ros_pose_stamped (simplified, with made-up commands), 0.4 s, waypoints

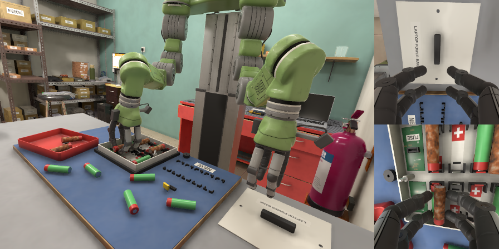R 522 -16 51, 0 -24 -97, 1 97 -24, 20, tips 18 -14 147, 18 22 147, -18 21 147, -18 -14 147. L 471 424 88, 0 0 -100, 100 -2 0, 31, tips 19 24 147, 18 -24 147, -18 -24 146, -18 24 146. Base. Camera 878 489 314, -78 -55 -28, -59 80 9
right_pose: {position: {x: 0.5219, y: -0.0162, z: 0.0506}, orientation: {x: 0.005, y: 0.993, z: -0.121, w: 0.000}}
right_gripper: {position: 0.0199}
right_thumb: {thumb_x: 0.0179, thumb_y: -0.0137, thumb_z: 0.1468}
right_index: {index_x: 0.0184, index_y: 0.0222, index_z: 0.1473}
right_middle: {middle_x: -0.0184, middle_y: 0.0206, middle_z: 0.1470}
right_ring: {ring_x: -0.0184, ring_y: -0.0136, ring_z: 0.1470}
left_pose: {position: {x: 0.4708, y: 0.4237, z: 0.0882}, orientation: {x: -0.713, y: -0.701, z: 0.002, w: 0.000}}
left_gripper: {position: 0.0311}
left_thumb: {thumb_x: 0.0187, thumb_y: 0.0235, thumb_z: 0.1467}
left_index: {index_x: 0.0184, index_y: -0.0236, index_z: 0.1466}
left_middle: {middle_x: -0.0184, middle_y: -0.0238, middle_z: 0.1463}
left_ring: {ring_x: -0.0184, ring_y: 0.0237, ring_z: 0.1461}
base: {forward: 0.0000, left: 0.0000, turn_left: 0.000}

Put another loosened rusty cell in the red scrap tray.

right_pose: {position: {x: 0.5224, y: -0.0141, z: 0.0520}, orientation: {x: 0.004, y: 0.993, z: -0.122, w: 0.001}}
right_gripper: {position: 0.0000}
right_thumb: {thumb_x: 0.0183, thumb_y: -0.0089, thumb_z: 0.1443}
right_index: {index_x: 0.0184, index_y: 0.0105, index_z: 0.1439}
right_middle: {middle_x: -0.0184, middle_y: 0.0098, middle_z: 0.1436}
right_ring: {ring_x: -0.0184, ring_y: -0.0042, ring_z: 0.1425}
left_pose: {position: {x: 0.4708, y: 0.4236, z: 0.0883}, orientation: {x: -0.710, y: -0.705, z: 0.001, w: 0.001}}
left_thumb: {thumb_x: 0.0187, thumb_y: 0.0232, thumb_z: 0.1463}
left_index: {index_x: 0.0184, index_y: -0.0237, index_z: 0.1465}
left_middle: {middle_x: -0.0184, middle_y: -0.0235, middle_z: 0.1461}
left_ring: {ring_x: -0.0184, ring_y: 0.0233, ring_z: 0.1460}
base: {forward: -0.0001, left: 0.0001, turn_left: 0.001}
